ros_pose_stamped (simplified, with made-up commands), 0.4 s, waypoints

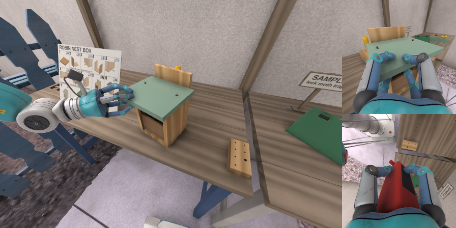R 314 -183 1279, 0 1 -100, 71 -71 -1, 34, tips 0 -24 122, 22 0 122, 0 23 122, -25 0 122. L 419 198 1046, 56 -83 -1, -58 -40 71, 17, tips 0 18 122, 19 0 122, 0 -13 123, -13 0 122. Base. Head 12 42. Camera 158 17 1243, 73 16 -67, 21 -98 0
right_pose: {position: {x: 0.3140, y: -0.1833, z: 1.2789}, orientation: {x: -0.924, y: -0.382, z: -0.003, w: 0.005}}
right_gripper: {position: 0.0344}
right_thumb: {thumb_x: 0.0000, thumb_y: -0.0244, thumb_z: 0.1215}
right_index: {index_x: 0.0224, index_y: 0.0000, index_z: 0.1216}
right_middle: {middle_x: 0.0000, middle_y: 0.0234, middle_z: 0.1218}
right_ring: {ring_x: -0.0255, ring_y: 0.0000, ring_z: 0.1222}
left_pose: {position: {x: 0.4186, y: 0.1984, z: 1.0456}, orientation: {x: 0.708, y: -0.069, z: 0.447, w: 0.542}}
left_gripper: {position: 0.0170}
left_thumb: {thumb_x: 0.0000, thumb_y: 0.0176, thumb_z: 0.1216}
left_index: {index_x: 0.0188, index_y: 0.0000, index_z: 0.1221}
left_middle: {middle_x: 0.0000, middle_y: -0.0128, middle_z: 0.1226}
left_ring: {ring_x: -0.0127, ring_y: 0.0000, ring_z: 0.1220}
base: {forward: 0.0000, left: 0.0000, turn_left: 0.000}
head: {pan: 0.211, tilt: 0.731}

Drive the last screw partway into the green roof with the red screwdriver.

right_pose: {position: {x: 0.3235, y: -0.2215, z: 1.2823}, orientation: {x: -0.972, y: -0.233, z: -0.003, w: 0.006}}
right_gripper: {position: 0.0201}
right_thumb: {thumb_x: 0.0000, thumb_y: 0.0145, thumb_z: 0.0906}
right_index: {index_x: -0.0246, index_y: -0.0010, index_z: 0.0726}
right_middle: {middle_x: 0.0020, middle_y: -0.0247, middle_z: 0.0718}
right_ring: {ring_x: 0.0245, ring_y: -0.0010, ring_z: 0.0712}
left_pose: {position: {x: 0.4167, y: 0.2292, z: 1.0462}, orientation: {x: 0.708, y: -0.031, z: 0.477, w: 0.520}}
left_gripper: {position: 0.0021}
left_thumb: {thumb_x: 0.0000, thumb_y: -0.0163, thumb_z: 0.0945}
left_index: {index_x: -0.0272, index_y: -0.0010, index_z: 0.0671}
left_middle: {middle_x: 0.0000, middle_y: 0.0312, middle_z: 0.0605}
left_ring: {ring_x: 0.0303, ring_y: -0.0010, ring_z: 0.0630}
base: {forward: -0.0002, left: 0.0000, turn_left: 0.000}
